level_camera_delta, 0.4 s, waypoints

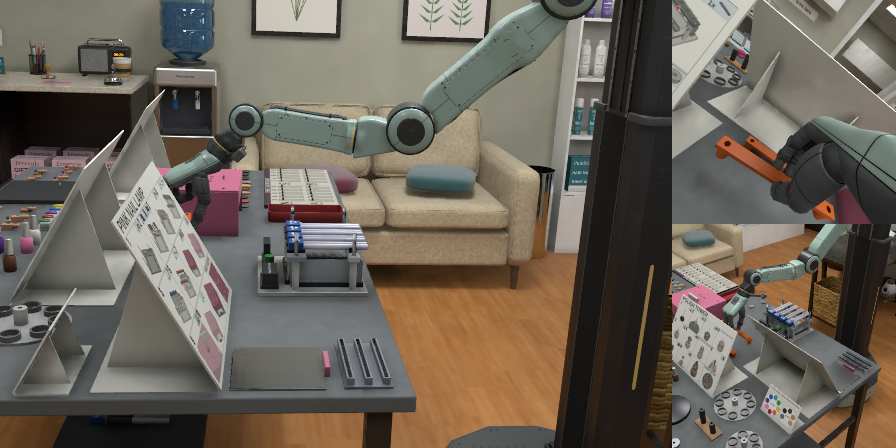R -309 481 1651, -5 100 0, -99 -5 -9, 15, tips 19 37 148, 31 71 150, 8 72 150, -13 51 67. Base. Camera 577, 1 27 96, 100 -4 0

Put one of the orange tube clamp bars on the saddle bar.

R645438484500500499485t501513496i498492497m500493497r500500500 B500500500
